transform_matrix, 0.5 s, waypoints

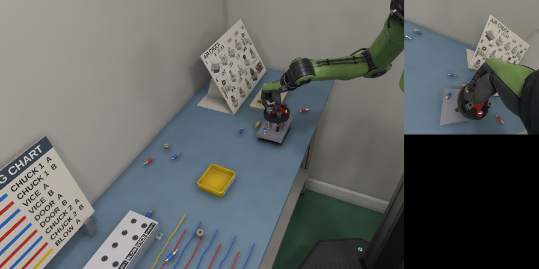R 371 -367 150, 3 2 -100, 56 -83 0, 14, tips 16 27 124, 15 67 125, 7 45 74, -10 41 67. Base. Camera 613 637 898, 2 -76 -65, -100 4 -7
matrix: 0.825 0.564 0.025 0.371 0.564 -0.826 0.016 -0.367 0.030 0.001 -1.000 0.150; gripper: 0.014; thumb: 0.016 0.027 0.124; index: 0.015 0.067 0.125; middle: 0.007 0.045 0.074; ring: -0.010 0.041 0.067
base: 0.000 0.000 0.000

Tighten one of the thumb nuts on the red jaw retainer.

matrix: 0.826 0.563 0.024 0.372 0.563 -0.826 0.017 -0.367 0.029 -0.001 -1.000 0.150; gripper: 0.005; thumb: -0.002 0.034 0.124; index: 0.032 0.061 0.125
